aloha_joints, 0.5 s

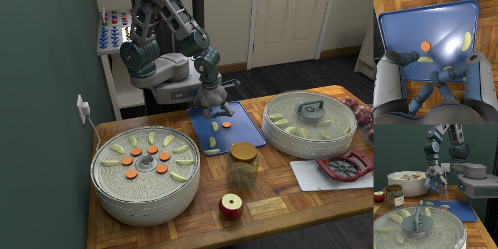R joints 61 -98 16 132 -13 31 98, 328 85 100, -12 16 -98, 58 -79 -20, 39, tips 0 -62 157, 21 0 125, 0 -4 147, -21 0 125. Torso joints 585. Base. Camera 1193 -274 772, -77 21 -60, 30 95 -5
[1.060, -1.711, 0.280, 2.306, -0.235, 0.540, 1.716, 0.24, 0.000, -0.062, 0.157, 0.021, 0.000, 0.125, 0.000, -0.004, 0.147, -0.021, 0.000, 0.125, 0.585, 0.000, 0.000, 0.000]

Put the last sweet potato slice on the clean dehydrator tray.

[0.972, -1.792, 0.475, 2.315, -0.215, 0.287, 1.902, 0.25, 0.000, -0.062, 0.157, 0.020, 0.000, 0.124, 0.000, -0.005, 0.147, -0.020, 0.000, 0.124, 0.585, 0.000, 0.000, 0.000]
